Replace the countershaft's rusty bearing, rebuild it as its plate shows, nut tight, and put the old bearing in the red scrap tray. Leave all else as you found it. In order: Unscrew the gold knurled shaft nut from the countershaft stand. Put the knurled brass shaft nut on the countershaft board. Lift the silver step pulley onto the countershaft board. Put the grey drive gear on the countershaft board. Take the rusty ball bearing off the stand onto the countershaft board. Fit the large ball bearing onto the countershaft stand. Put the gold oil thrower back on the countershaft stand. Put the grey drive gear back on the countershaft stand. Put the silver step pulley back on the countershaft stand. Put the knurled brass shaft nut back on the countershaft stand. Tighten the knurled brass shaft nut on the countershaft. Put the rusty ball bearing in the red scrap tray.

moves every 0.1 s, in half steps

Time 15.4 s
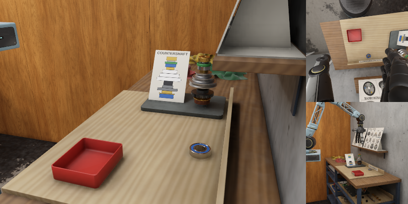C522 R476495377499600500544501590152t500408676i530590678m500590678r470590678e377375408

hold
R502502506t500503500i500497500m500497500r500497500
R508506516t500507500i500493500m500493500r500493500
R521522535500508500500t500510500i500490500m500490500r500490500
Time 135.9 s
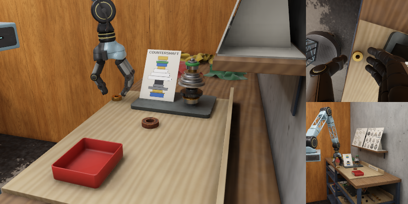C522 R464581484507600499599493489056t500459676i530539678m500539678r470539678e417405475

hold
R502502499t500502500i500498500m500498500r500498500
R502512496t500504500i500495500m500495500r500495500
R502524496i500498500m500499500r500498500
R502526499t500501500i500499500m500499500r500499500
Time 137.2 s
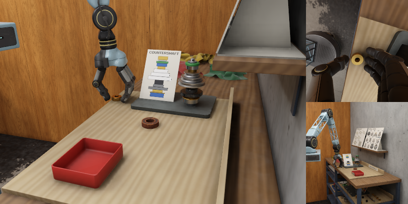C522 R465587483507600499599492489047t500464676i530534678m500534678r470534678e422409475

Rt500506500i500495500m500495500r500495500
Rt500509500i500491500m500492500r500492500
Rt500505500i500490500m500489500r500489500
Rt500505500i500495500m500495500r500495500
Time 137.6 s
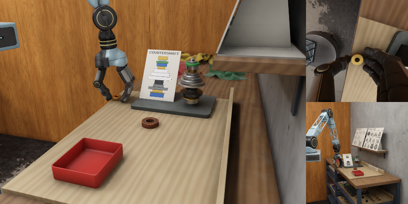C522 R465587483508600499599492489036t500470676i530527678m500529678r470529678e421409475

Rt500499500i500495500m500501500r500495500
Rt500502500i500499500m500498500r500501500
Rt500505498i500498499m500496499r500498499
Rt500509497i500497499m500494499r500496499
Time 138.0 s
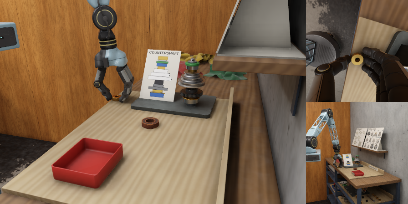C522 R465587483508600499599492489035t500472676i530524678m500530678r470526677e421409475

Rt500510497i500497499m500493498r500495499
Rt500508498m500493499
Ri500498500
Rm500492499
R497502500i500498500r500499500
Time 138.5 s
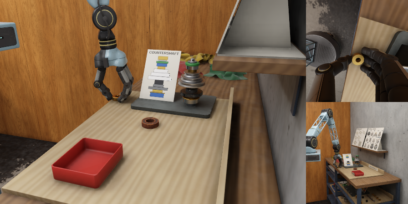C522 R465587483508600499599492489033t500474675i530521677m500530678r470522677e422409475

R497492500m500491499
R502476499
R516450492500496500500m500488498r500499500
R531430485500492500500
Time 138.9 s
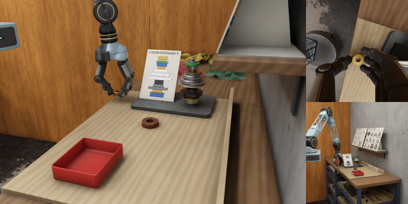C522 R467579482507600500599493491033t500474675i530519677m500530679r470521677e419405473

R548422479500486500500
R559424475500480500500
R568428473499478498500
R573432472499480498500
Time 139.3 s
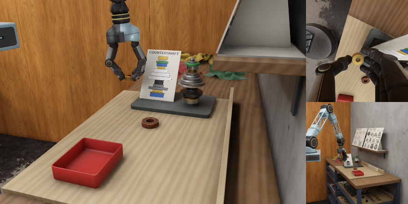C522 R480563477508600500600492506033t500474675i530519677m500530679r470521677e414397463

R577436471502480499500
R580442468502480499500
R583446469500480497500e512500467
R583448471499480498500
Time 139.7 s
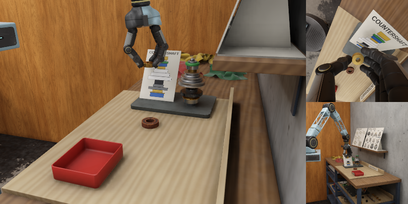C522 R498551470509600502597491521033t500474675i530519677m500530679r470521677e416396453

R585452472499480498500
R588458469500480497500
R590464471502482499500
R591470472502484499500
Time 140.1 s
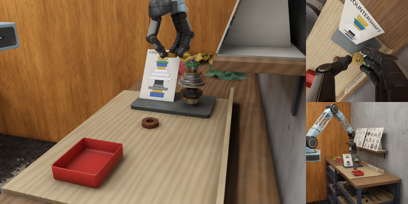C522 R517542464508600503593491535033t500474675i530519677m500530679r470521677e422399446

R583480476500486497500
R569490480500492497500
R545498486502496499500i500499500m500488497r500499500
R526504494
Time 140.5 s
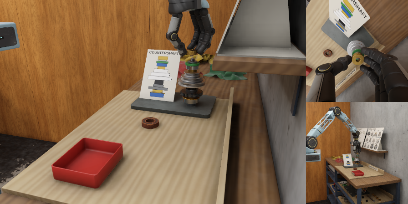C522 R530540460509600504591490540033t500474675i530519677m500530679r470520677e430405442

R510508497
R503504500
hold
R500500500
R499500498499500498500
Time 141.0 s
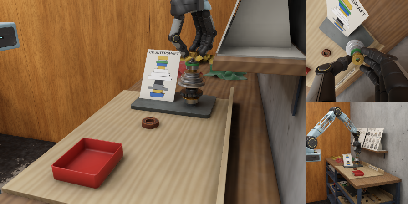C522 R531541460509599505591490540033t500474675i530518677m500530679r470520677e431407442

hold
hold
hold
R499504498
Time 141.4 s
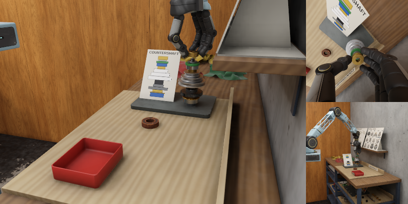C522 R531541460510599504591490540033t500474675i530518677m500530679r470520677e431407442

R499508498
R500510497
R500510497500502500500t500507499m500487496
R499506498500512500500
